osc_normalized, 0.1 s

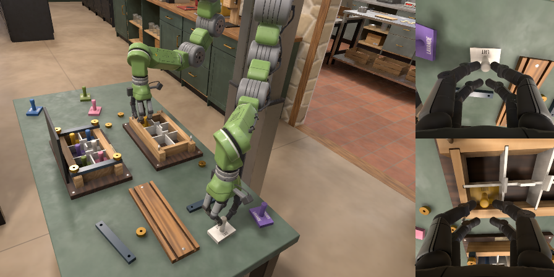R 430 -76 89, 0 0 -100, 2 100 0, 27, tips 19 -22 147, 18 21 147, -18 17 145, -18 -17 145. L 440 488 62, 1 0 -100, 99 11 1, 16, tips 18 17 146, 18 -15 146, -18 -10 145, -18 9 145. Base. Camera 838 912 697, -51 -66 -55, -82 56 9

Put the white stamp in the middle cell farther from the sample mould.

[0.001, -0.014, 0.060, 0.002, -0.003, 0.016, 0.44, 0.000, 0.000, 0.000, 0.000, 0.007, 0.000, 0.000, 0.009, -0.002, 0.000, -0.013, -0.002, 0.000, 0.000, 0.000, 0.000, 0.000, 0.000, 1.00, 0.000, -0.062, -0.031, 0.000, 0.090, -0.049, 0.000, 0.083, -0.051, 0.000, -0.080, -0.056, 0.000, 0.000, 0.000]
